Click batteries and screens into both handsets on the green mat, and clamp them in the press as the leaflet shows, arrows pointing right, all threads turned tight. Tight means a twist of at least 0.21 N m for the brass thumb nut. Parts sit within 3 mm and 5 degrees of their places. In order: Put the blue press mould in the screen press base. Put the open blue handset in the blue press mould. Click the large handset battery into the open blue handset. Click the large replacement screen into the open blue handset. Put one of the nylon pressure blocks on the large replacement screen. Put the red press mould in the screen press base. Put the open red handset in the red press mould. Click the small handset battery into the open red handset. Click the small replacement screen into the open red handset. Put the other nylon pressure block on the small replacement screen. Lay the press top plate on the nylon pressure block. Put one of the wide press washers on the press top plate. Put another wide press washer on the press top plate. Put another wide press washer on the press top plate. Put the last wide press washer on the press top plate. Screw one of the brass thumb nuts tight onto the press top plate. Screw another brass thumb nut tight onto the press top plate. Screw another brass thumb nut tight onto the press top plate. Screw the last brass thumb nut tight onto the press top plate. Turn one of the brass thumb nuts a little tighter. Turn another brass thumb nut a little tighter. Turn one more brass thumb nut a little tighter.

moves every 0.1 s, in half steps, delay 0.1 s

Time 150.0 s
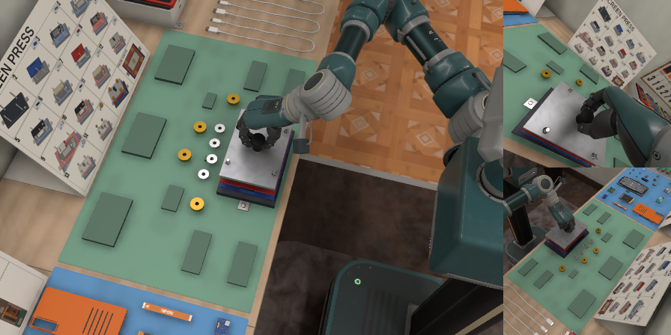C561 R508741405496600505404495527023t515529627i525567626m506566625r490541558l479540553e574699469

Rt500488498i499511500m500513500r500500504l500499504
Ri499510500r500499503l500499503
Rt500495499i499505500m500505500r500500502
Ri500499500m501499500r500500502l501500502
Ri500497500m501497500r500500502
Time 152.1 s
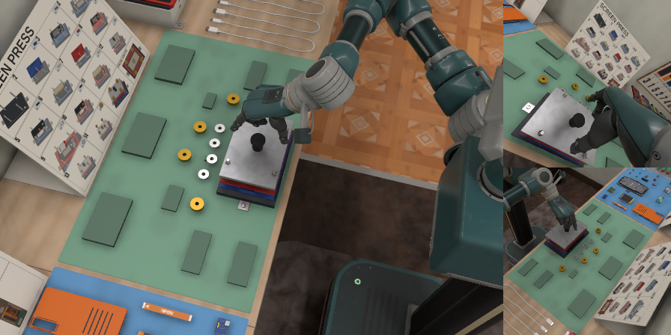C561 R508733405496600505404495527069t515490624i516604624m506543580r490541566l479539560e574694469

Rm500500495
Rm500501495
R496502496500504500500t500509501i500495501
R487504494500510500500t500515502i500489502
R477506490500518500500t500516498i500489501
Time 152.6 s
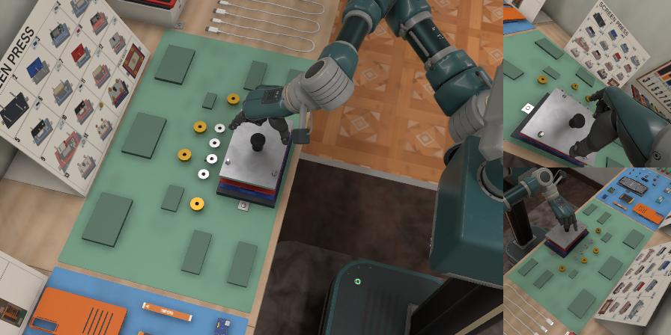C561 R507733404496600505405495530061t515496624i515600625m506544574r490541566l479539560e572694468

R470508489500526500500t500514491i500488496
R465510488499530499500t500512485i499489491
R463512488499532499500t501510485i500488484
R463512488499532499500t501510490i501489486
R461512486500534500500t501505495i502490491
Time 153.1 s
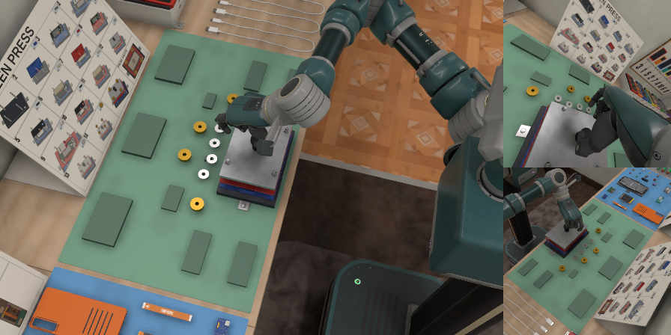C561 R498736402498600504416496553031t516516608i516579611m506544574r490541566l479539560e560694460

R462512485499534501500t500503498i501496497
R462512485497534500500t500504499i500497499e461484460
R463512488499532499500t500502500i500497499e467472459
R460510488500532500500t501510498i502489496m500500498r500500498l500500498e466468454
R461514486500532500500t500502500i500498500m500499500r500499500l501500500e465476449
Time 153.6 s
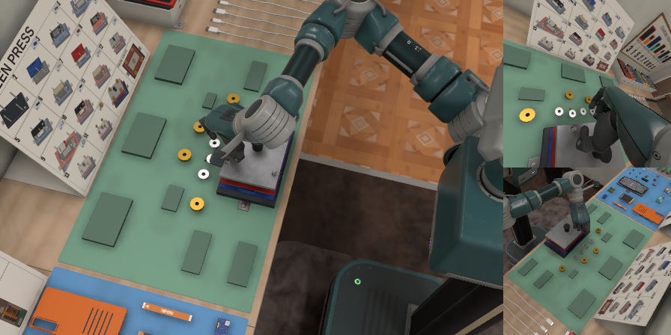C561 R487740399500600503435498576020t516522606i517571606m506544574r490541566l479539560e549689448

R463518488497532500500t501506498i501493498m500500499r500500499l500500499e469480453
R467526489497530500500t500497501i499504502m500500501r500500501l500500501e471492458
R471538490499526501500e473510465
R481550491500518500500
R491558495
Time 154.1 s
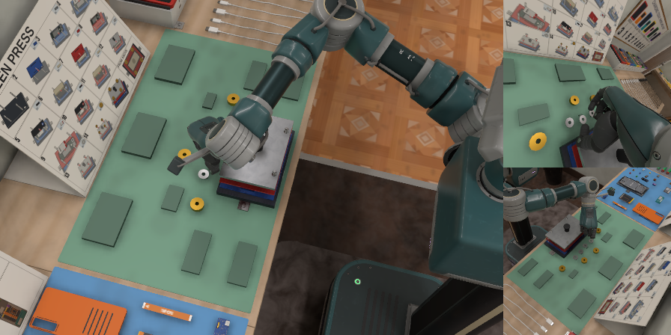C561 R479750396501600501456499590019t517523606i517571607m506544574r490540566l478539560e542689438

R500554497
R503546497
R503530497
hold
R501502499
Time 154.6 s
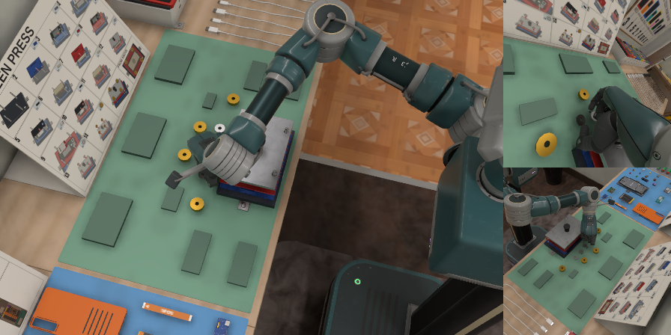C561 R479758396500600501456499590020t517523606i517571607m506544574r490540566l478539560e540694437

hold
hold
R501512499
R501524496
R501528496
R501520499
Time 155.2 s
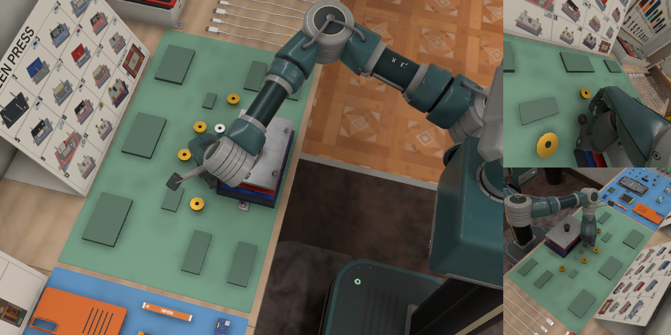C561 R479762396500600501456499590020t517523606i517571607m506544574r490540566l478539560e540696437

R501510499
hold
hold
hold
Rt501505500i501495500
hold
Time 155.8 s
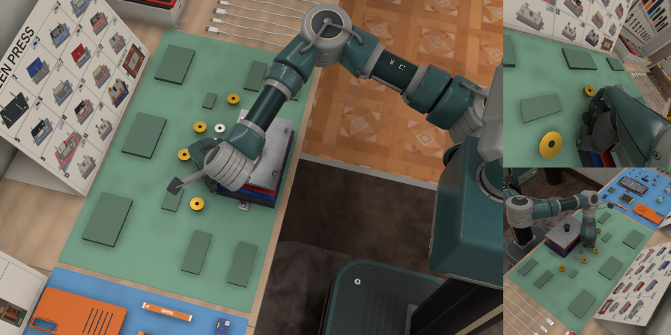C561 R479764396500600501456499590019t517523606i517570607m506544574r490540566l478539560e540697437

hold
Rt500502500i500495500
hold
Rt500501500i500495500
Rt500503500i501495500
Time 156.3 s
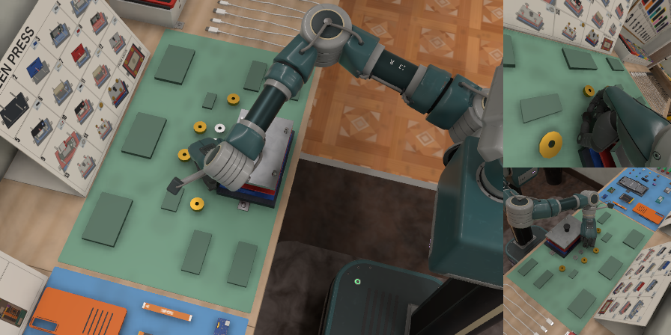C561 R479764396500600501456499590010t517528606i518563608m506544574r490540566l478539560e540697437

Rt500499500i500499500
Rt500501499i500498499m500500499r500500499l501500499
Ri500498498m500500497r500500497l501500497
Rt500504499i500497499
Rt500503499m500500497r500500497
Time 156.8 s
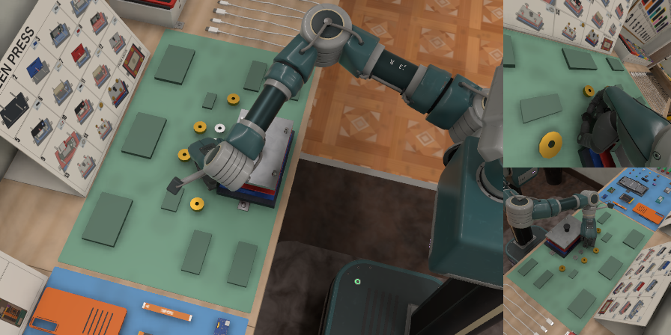C561 R479763396500600501456499590010t517528606i518562607m506544572r490540563l479539557e540697437

Rm500500497r500500497l500500498
Rm500500497l500500498
Rm500500497r500501498
R501494499m500500497l500501498
R501482499
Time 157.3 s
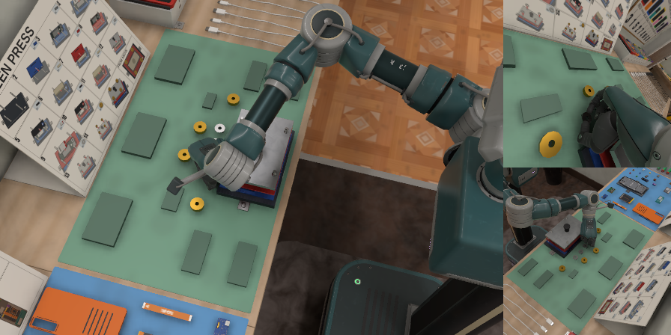C561 R479763396500600501456499590009t518530606i518563608m506544567r491541560l479539555e540697437

R501468499i501496498r499501499
R501460499
R503468497
R503484497
hold
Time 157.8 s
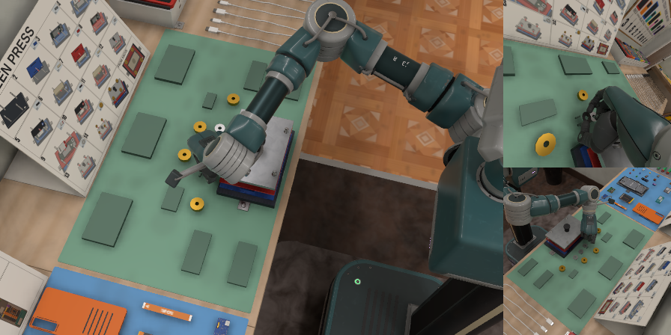C561 R479756396500600501456499590008t518530606i518563608m506544566r490542559l479540554e541693438

hold
R501476499
R503452497
R515432495499498501500e515460508
R532430491500494500500e522442509
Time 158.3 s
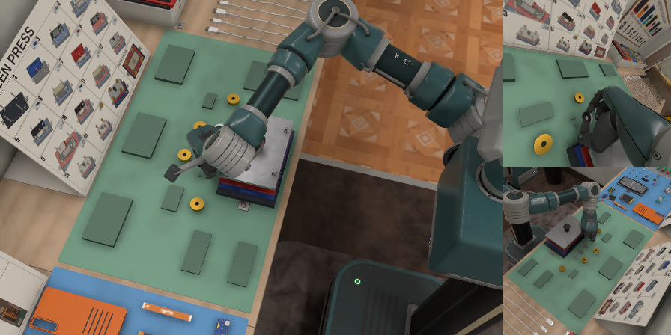C561 R480748396500600501455499589008t518530606i518563608m506544566r490542559l478540554e542689438

R559440486500490500500e530436514
R580460480500488500500e536436517
R594482480500488500500e535456521
R595496478501486499500e528476523
R590506478500486497500e522484517
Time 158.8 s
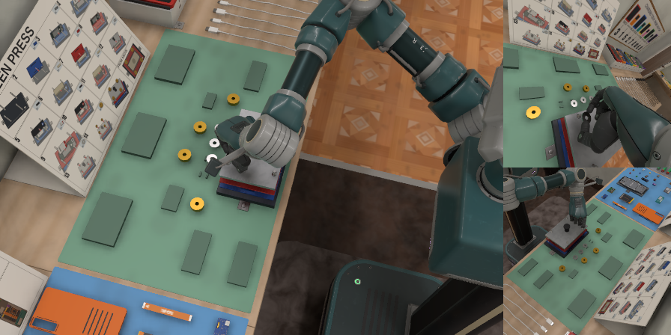C561 R499739392499600501446499584008t518530606i518563608m506544566r490542559l478540554e550675443

R581506482500488497500e522470509
R569510484501490499500e517472505
R556512486500492500500
R538514491
R522514493499498499500
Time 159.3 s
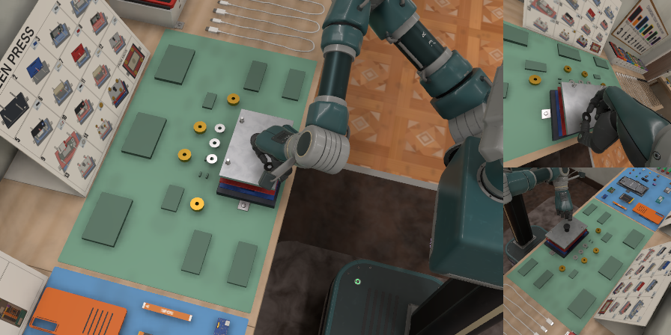C561 R516742388499600500439499579008t518530606i518563608m506544566r490542559l478540554e554671444

R510510495
hold
hold
R503500497501498499500
R503502497
R501506499
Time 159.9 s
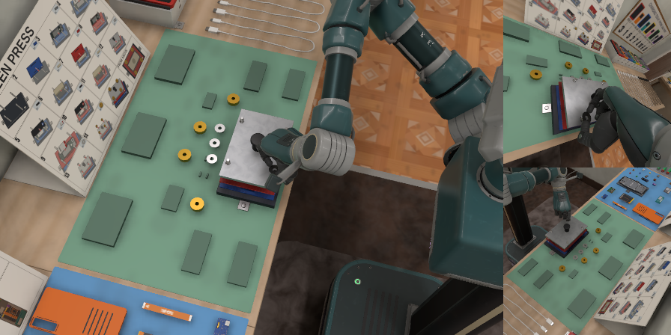C561 R516743388500600500438500579008t518530606i518563608m506544566r490542559l478540554e553672444

R501508499
R501508499
R501506496
R501504496
hold
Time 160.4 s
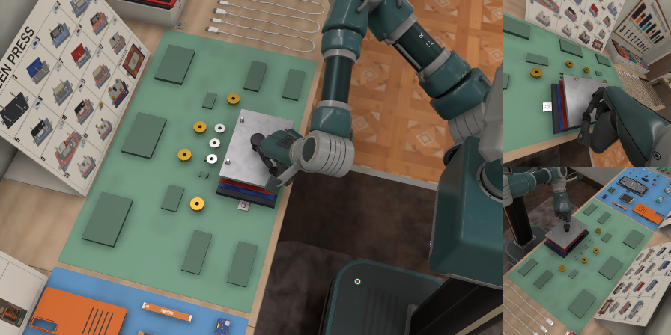C561 R516745388500600501438500579008t518530606i518563608m506544566r490542559l478540554e553673444

R501500499
hold
hold
R501504499
R501506499
R503508497
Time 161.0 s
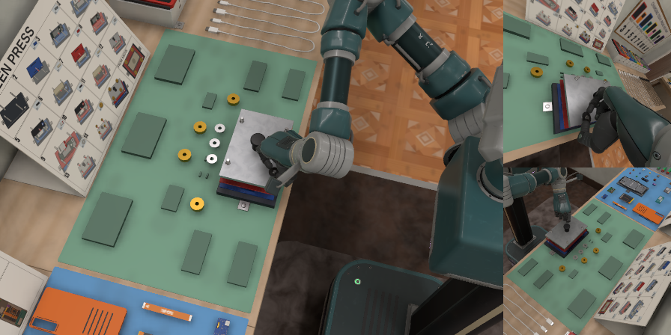C561 R516746388500600500438500579008t518530606i518563608m506544566r490542559l478540554e553673444

R503506497t500501500
hold
R500500497
hold
hold
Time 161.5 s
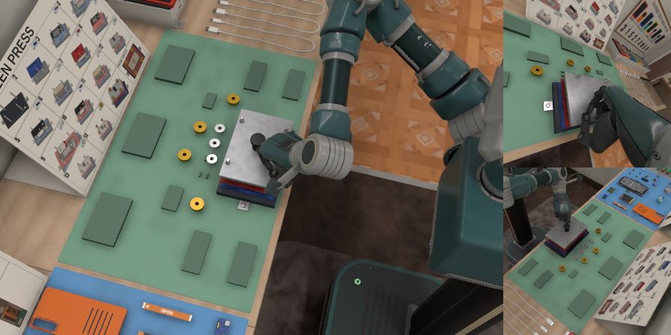C561 R516747388500600501438500579008t517530607i518563608m506544566r490542559l478540554e552674444

Ri500497498
Rt500500499i500499500
Rt500499500i500501500
Rt500498500i500502500
Rt500497500i500503500
Rt499495500i499505500m500500502r500500502l500500501
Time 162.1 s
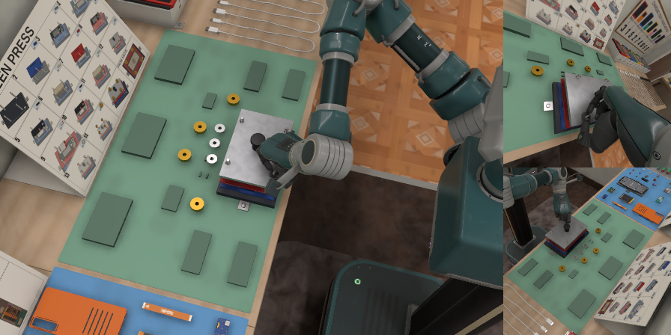C561 R516747388500600500438500579010t517528607i518564608m506544566r490542559l478540554e552674444

Rt499495500i499507500m500500505l500499502
Rm500500506r500501503l501498503
Rt500498500m500500505r500500502l501498503
Rm500500503r500500502
R501498499m500500502r500500502l500500502
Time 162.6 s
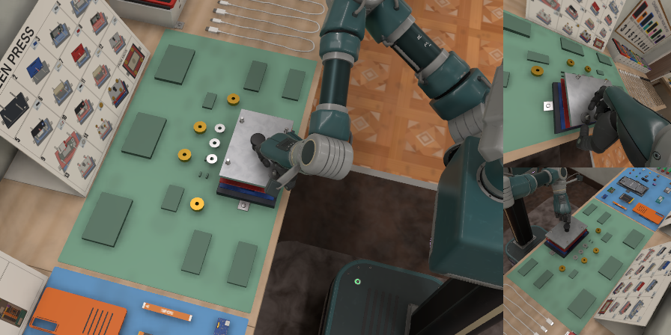C561 R516747388500600500438500579020t517523607i517571608m506543572r490542562l479538557e552674444

R501490499r500500502
R503480497m500500501
R503474497r500499501l500501501
R503474497
R501484499r500499501
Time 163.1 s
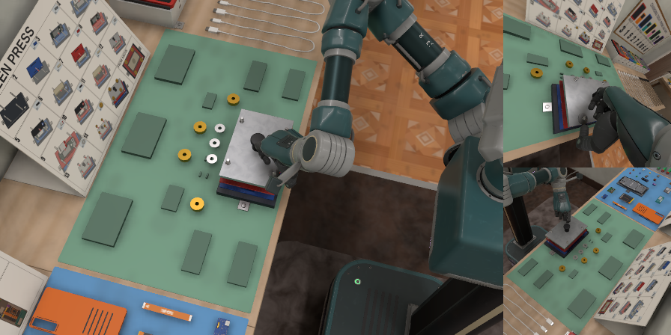C561 R516743388500600500438500579020t517522607i517571608m506543574r490541565l478539559e554671444

hold
Rr500499501
hold
R499496499
R486484504501504499500
R468474514503508497500
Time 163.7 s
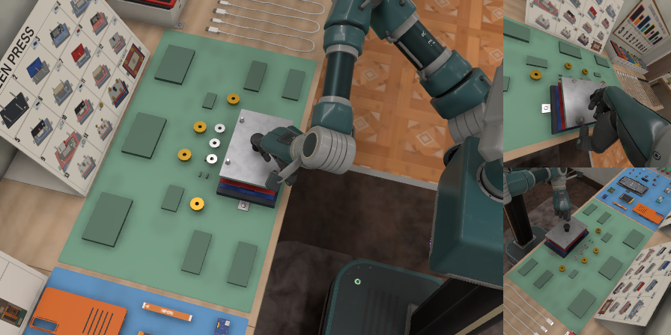C561 R515741389500600501439500579020t517522607i517571608m506543574r490540566l478539559e554671444

R445474526504514496500
R425482538504520493500
R412488544505524491500e482504481
R409492547507524490500e480492468
R409498544508522491500e475488456
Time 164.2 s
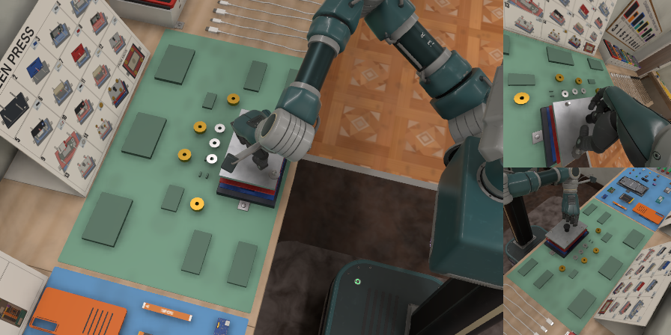C561 R499736398507600503452501588020t517522607i517571608m506543574r490540566l478539559e552670441

R413510543507522493500e467506456
R439542531505516494500
R468574517504508498500
R490582505
R500572497
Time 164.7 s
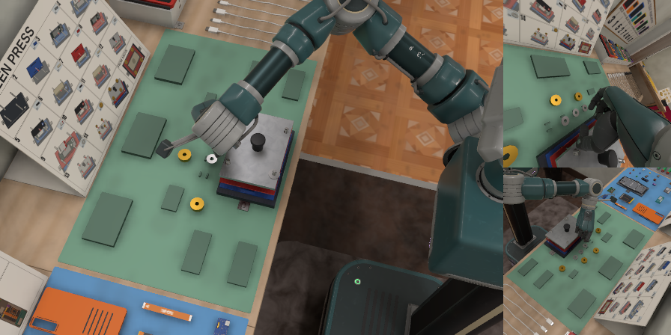C561 R483747406515599506464499593020t517522607i517571608m506543574r490540566l478539559e544677434

R504556496
R503542497
R501524499
R501508499500502500500
hold
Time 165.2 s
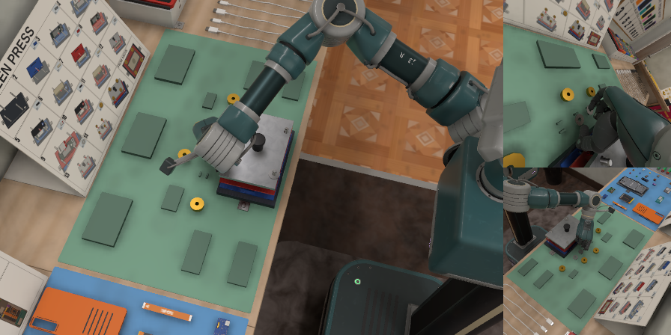C561 R483758406514599506464499593020t517522607i517571608m506543574r490540566l478539559e542681434

hold
R503512497
R503526497
R501528499
R500520497
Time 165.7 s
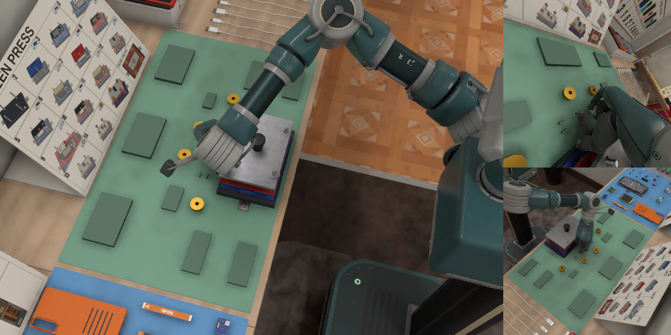C561 R483761406514599506465499594020t517522607i517571608m506543574r490540566l478539559e541684434

hold
hold
hold
Rt500505500i500495500
R501500499
Ri500495500
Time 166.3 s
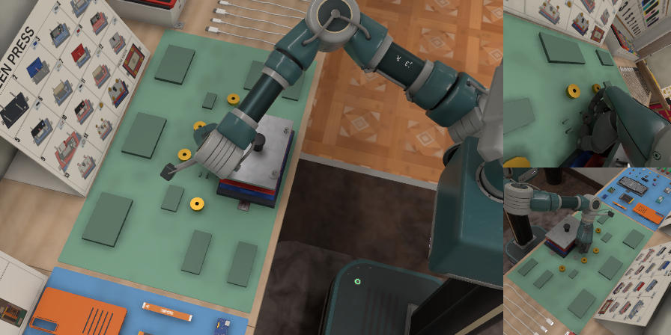C561 R483763406514599506465499594017t517525607i517569608m506543574r490540566l478539559e541684434

Ri501495500
Ri501495500
Rt501501500i501495500
Rt500503500i500495500
Rt500500499i500499499
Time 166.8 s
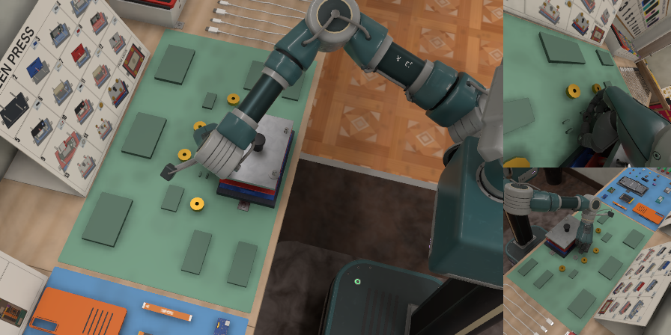C561 R483763406514599506465499594010t517528607i518563608m506543574r490540566l478539559e541684434

Rt500502499i500497498m500500498r500500498l501500498
Rm500500497r500500497
Rt501503499i501497499m500500497l501500497
Rt500502499m500500497r500500497
Ri501496499m500500497r500500497l500500498
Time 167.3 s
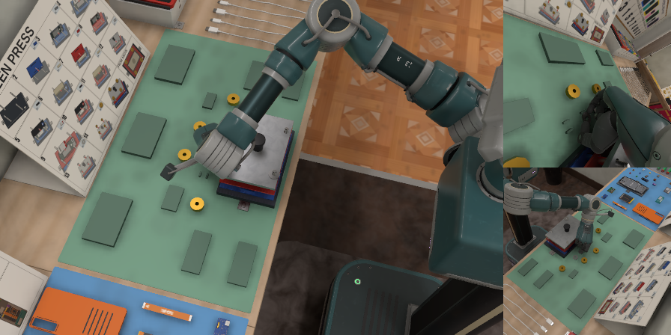C561 R483763406514599506465499594008t517529606i518562608m506543571r490540563l479539557e541684434

Rm500500497l500501498
Rm500500497r500501498
R501494499
R501482499
R501468499m500501499r500501498l500500499
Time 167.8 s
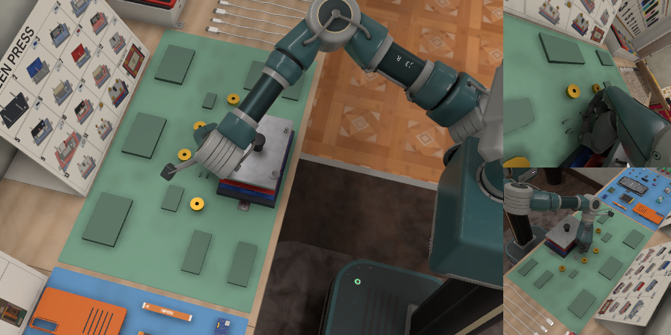C561 R483763406514599506465499594008t517530606i518562608m506543567r490541560l479540555e541684434

R503460497
R503468497
R501482499
hold
hold
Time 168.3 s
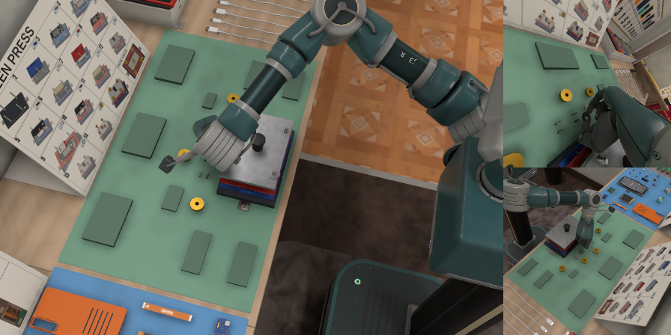C561 R483756406514599506465499594009t517530606i518562608m506544566r490542559l478540554e542681434

hold
R501478496
R503454494
R507432490500498503500
R515426484497498506500
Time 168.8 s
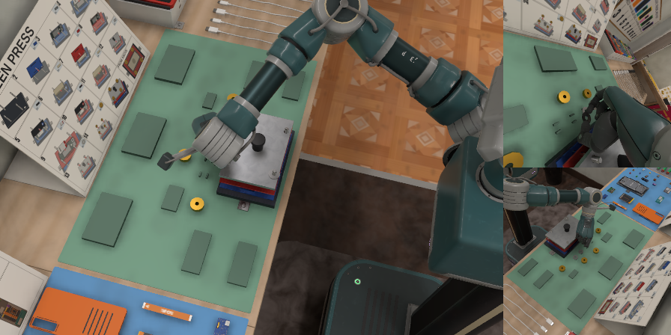C561 R483748405513599506465499593009t517530606i518562608m506544566r490542559l478540554e544677435

R531440466495500512500e521460503
R544466451494500516500
R543490450494500516500
R533504460494500513500
R519516476
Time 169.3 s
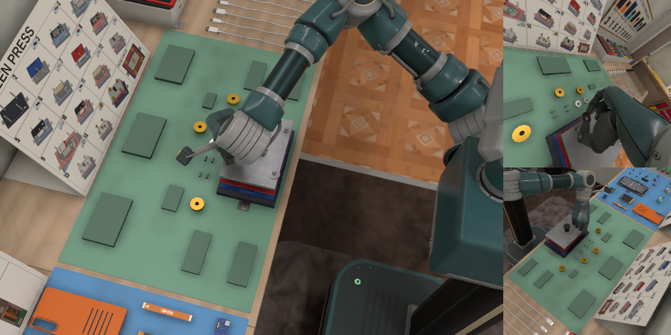C561 R491740396502600502464499593009t517530606i518562608m506544566r490542559l478540554e548670436

R508520488
R504514496500500500500
hold
R501500499
hold
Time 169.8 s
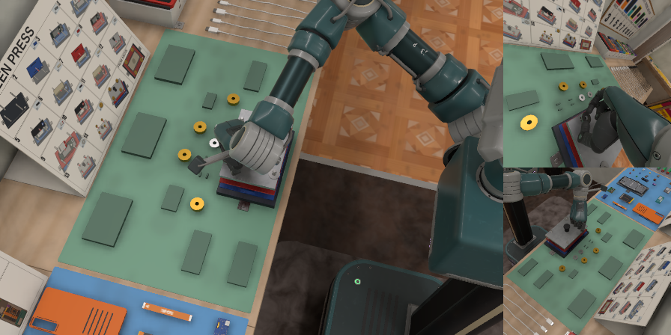C561 R493743394500600501464499593009t517530606i518562608m506544566r490542559l478540554e548671436

hold
R501502499
hold
R501504499
R501506499
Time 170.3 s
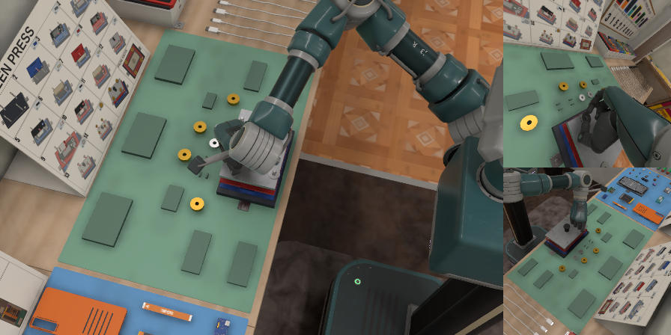C561 R492744394500600501464499593009t517530606i518562608m506544566r490542559l478540554e547672436

R501508499
R503508497
hold
hold
hold
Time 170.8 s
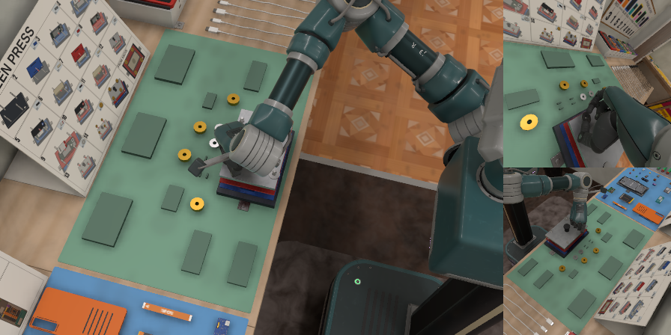C561 R492745394500600501464499593009t517530606i518562608m506544566r490542559l478540554e547672436

R500504497
R500506497
R501508499
R501506499
hold
hold
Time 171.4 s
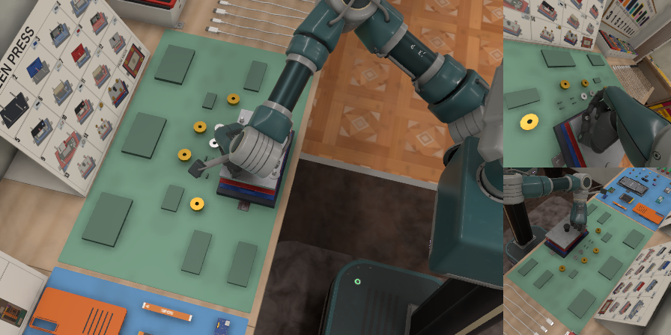C561 R492747394500600501464499593009t517530606i518562608m506544566r490542559l478540554e546673436

hold
Rt500501500i500498499
Rt500499500i500499500
Ri500501500
Rt500498500i500502500
Rt500497500i500503500
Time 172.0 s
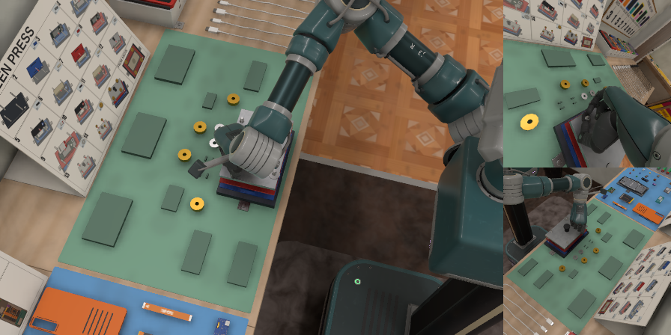C561 R492747394500600501464499593010t517529606i518562608m506544566r490542559l478540554e546673436

Rt499494501i499507500m500500502r500500502l500500502
Rt500495500i499508499m500499505r500498503l500500503
Ri499506499m500500506r500498504l500500503
Rm500500505r500498503l500500502
Rm500500503r500500502l500500502
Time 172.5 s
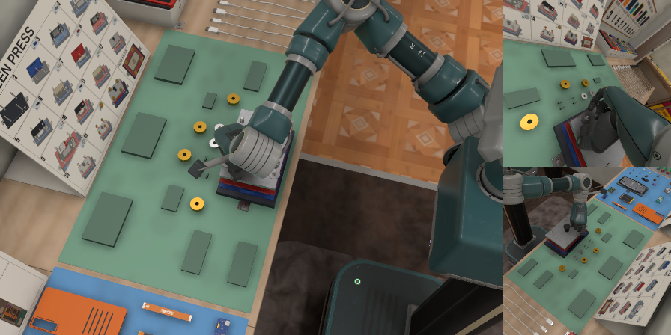C561 R492747394500600501464499593020t517523607i517571608m506544571r490540562l478540556e546673436

R503494497m500500502r500500502
R503484497
R503476497m500500501r500500502l501500501
R501472499r500501502l501499502
R501478499l501499501
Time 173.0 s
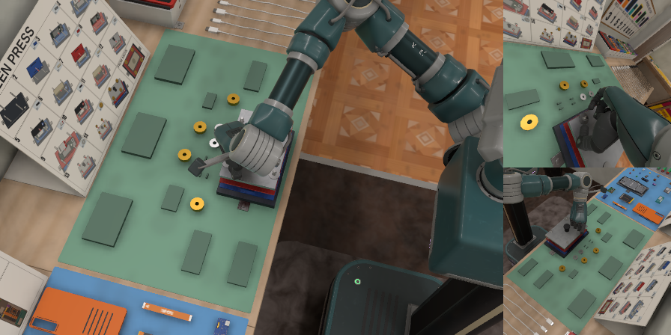C561 R492743394500600501464499593020t517523606i517571608m506544574r490540565l479540559e548671436

hold
hold
hold
R497500519
R492500544500496500500
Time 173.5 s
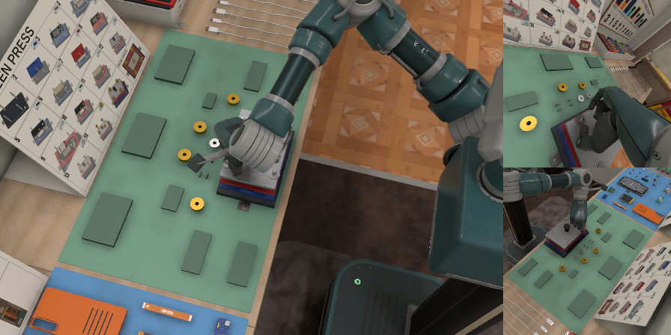C561 R492742396500600501464499593020t517523606i517571608m506544574r490540566l479539559e548671437

R488500570500494500500
R486500584500492500500
R484498593501492501500
R485502594501490501500
R486520581501492501500e533514541
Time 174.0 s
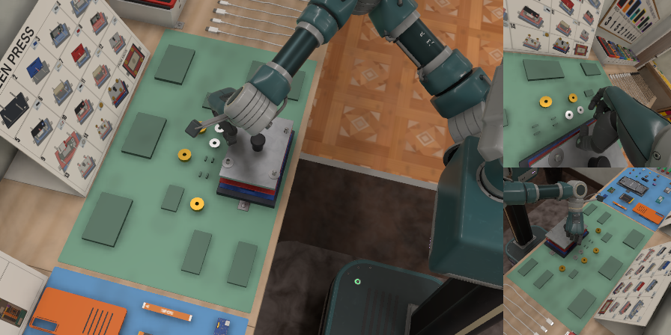C561 R488742418500600501458499591020t517523606i517571608m506544574r490540566l479539559e558674450

R490540561500494500500e519524530
R495554533e504526517
R499560510e492532509
R503552497e487528502
R503540494e489518498
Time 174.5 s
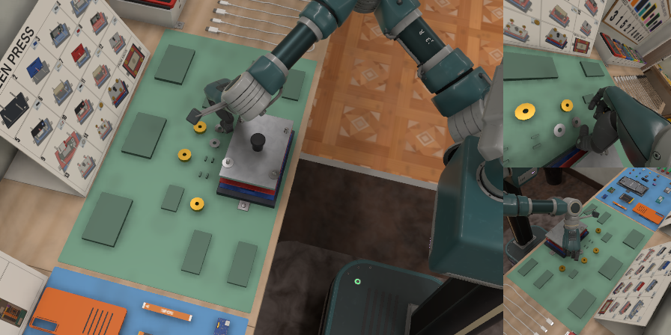C561 R486755427500600501455500589020t517523606i517571608m506544574r490540566l479539559e559680455

R503522497e493508496
Re497506500
hold
hold
R501512499
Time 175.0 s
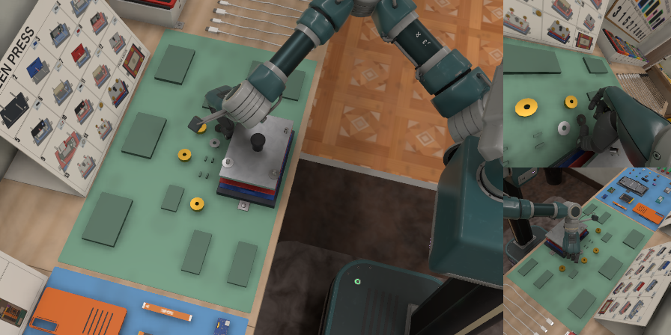C561 R487758427500600501455499589020t517523606i517571608m506544574r490540566l479539559e558681454

R501524499
R501528499
R501520496
R503510497
hold
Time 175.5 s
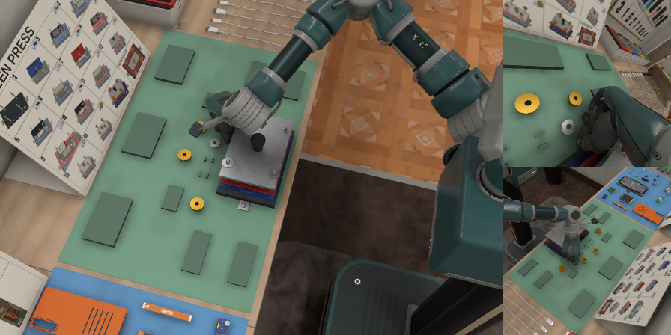C561 R487763427500600501455499589020t517523606i517571608m506544574r490540566l479539559e557684454

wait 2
Rt500503500i500497500
Rt500505500i500495500
hold
Ri500495500
Rt500502500i500495500
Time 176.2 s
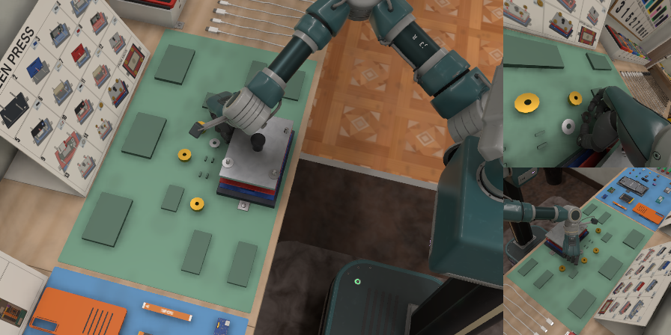C561 R487763427500600501455499589013t517527606i517567608m506544574r490540566l479539559e557684454

Ri500495500
Rt500502500i500495500
Rt500499500i500499500
Rt500501499i500498499m500500498r500500498l500500499
Rm500500497r500500497l500500497
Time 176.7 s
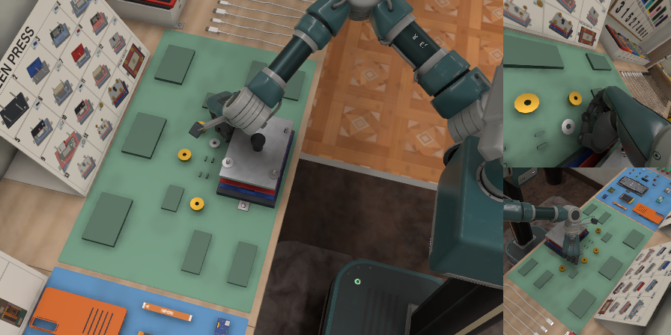C561 R487763427500600501455499589010t517528607i518563608m506544574r490540566l479539559e557684454

Rt501504499i501496499m500500497
Rm500500497r500500497
Rm500500497r500500497l500501498
Rm500500497l500501498
Rm500500497r500501498
